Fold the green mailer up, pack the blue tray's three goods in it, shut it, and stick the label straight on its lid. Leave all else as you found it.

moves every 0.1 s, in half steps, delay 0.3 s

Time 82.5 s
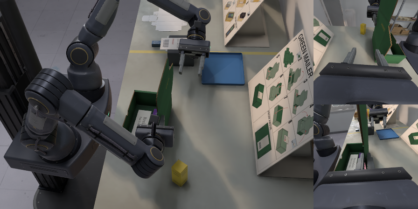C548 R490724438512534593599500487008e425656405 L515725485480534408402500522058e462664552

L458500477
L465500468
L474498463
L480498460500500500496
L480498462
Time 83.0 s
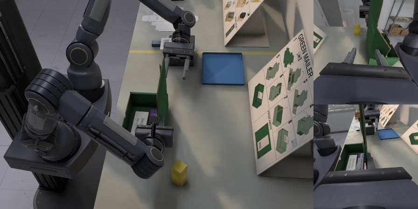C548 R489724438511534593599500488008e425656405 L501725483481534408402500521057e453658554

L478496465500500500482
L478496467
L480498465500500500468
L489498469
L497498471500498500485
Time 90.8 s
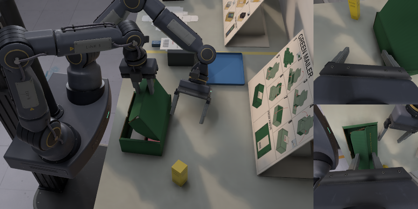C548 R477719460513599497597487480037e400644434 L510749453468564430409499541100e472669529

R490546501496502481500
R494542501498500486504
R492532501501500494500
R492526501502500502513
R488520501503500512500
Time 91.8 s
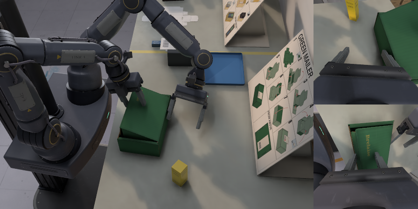C548 R467736462523597495595476480054e392644430 L508750450468564430409499541100e472669527

R496516500505500525500e537506528
R498518500504500519500
R498514500503502510500
R498510500
R498506500500500500500
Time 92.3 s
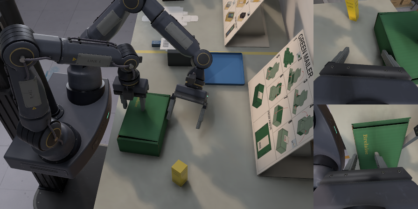C548 R466740462498600500598502480054e402645436 L508750451468564430409500541100e472669528

hold
hold
R494462497 L508472533
R493424489500498502471 L519444567
R504426468504498498500 L521432581
R520454444508500497500 L519440579502498498460
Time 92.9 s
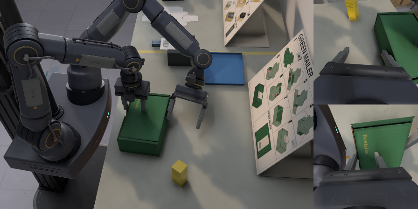C548 R466742463496600501598504479054e404645438 L508750451468564430409500541100e472669528

R535470423510502497500 L518446587513494495460
R542480416511502495500 L512454590527492491460
R544484412511500495500 L507460595536490488500
R545486408511500495500e520504486 L505462601540488486460e445464508
R544486410509502495500e525504493 L504466603540488488460e449470506
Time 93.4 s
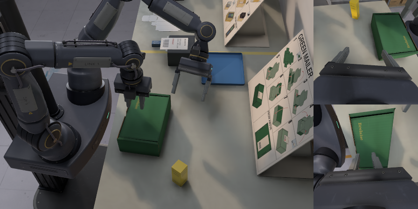C548 R470727451497600506598504480029e400645427 L514734472471567432408500539100e464662538

R544486412509502495500e531506489 L504466603540488488460
R544486412511500495500e540508488 L506464603542486487464
R544484410511500493500e546512489 L505464597540488488500
R544484412511502493500 L501478559523494493500
R542488418511502495500 L500492518508498497500
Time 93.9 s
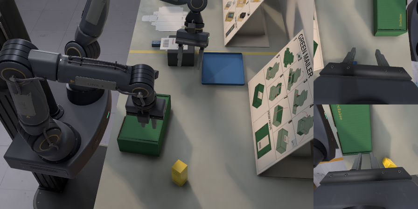C548 R482723427501599516598502479025e406646422 L516724499487589457404499528054e449653542

R524494450 L500500500
R506496485
R498496502
hold
hold
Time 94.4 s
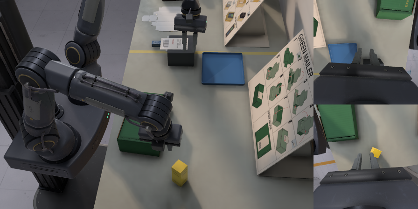C548 R493720405505597525598501478025e418650418 L517719513495596474402500522024e444651543

B494503500
B483509500
B472515500
B462520499
B454524499
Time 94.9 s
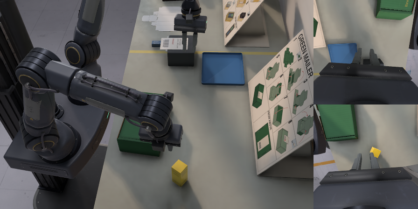C548 R493720405505597525598500478025e417650419 L517720513494597475402500522024e443651544

B448527499
B447529500
B445530500
B447528499
B453525499
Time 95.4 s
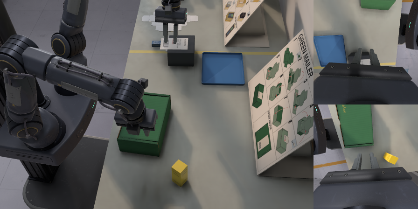C548 R473719421506597525598500478025e398650434 L497719529495596474402500522024e425651560

B459522500
B468516500
B479511500
B490505500
hold
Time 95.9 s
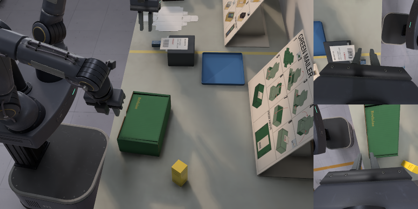C548 R450719442506597525598500478025e375650455 L474719549494596474402500522024e402651580

hold
hold
hold
L507512507496496467508
L519526512493492435500
